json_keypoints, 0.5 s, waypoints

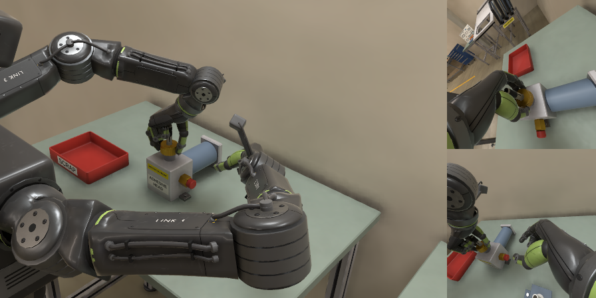R 493 -162 170, -1 82 -57, 100 1 0, 17, tips 15 24 124, 15 69 125, 6 44 74, -10 40 66, -21 39 60. L 497 23 130, -1 1 -100, 26 -96 -1, 37, tips 14 -21 124, 24 -73 125, 6 -73 126, -10 -43 56, -22 -42 51. Base. Camera -223 -738 755, 66 54 -51, 65 -76 5
{"right": {"points": [493.8, -260.5, 237.7, 474.4, -161.9, 169.6, 511.3, -161.5, 169.6], "thumb": [14.8, 24.4, 124.4], "index": [15.2, 69.1, 125.1], "middle": [6.3, 43.5, 74.0], "ring": [-10.0, 40.3, 66.1], "little": [-21.4, 38.9, 59.9]}, "left": {"points": [497.4, 22.9, 250.3, 504.3, -3.9, 130.1, 489.3, 50.9, 130.5], "thumb": [13.7, -21.0, 124.2], "index": [24.1, -73.0, 125.4], "middle": [6.1, -72.6, 125.6], "ring": [-10.0, -42.7, 55.7], "little": [-21.8, -41.9, 51.0]}, "base": [0.0, 0.0, 0.000]}

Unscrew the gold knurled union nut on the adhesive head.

{"right": {"points": [494.4, -260.9, 237.3, 475.0, -162.3, 169.2, 512.0, -161.9, 169.2], "thumb": [14.7, 24.7, 123.7], "index": [15.0, 68.9, 125.1], "middle": [6.2, 43.5, 74.1], "ring": [-9.8, 40.3, 66.5], "little": [-21.2, 38.9, 60.0]}, "left": {"points": [498.3, 23.2, 250.2, 490.7, -8.7, 130.0, 502.1, 57.2, 130.5], "thumb": [13.8, -14.7, 124.3], "index": [24.4, -79.4, 125.6], "middle": [5.7, -78.6, 125.7], "ring": [-9.8, -43.1, 55.7], "little": [-21.2, -41.0, 51.6]}}
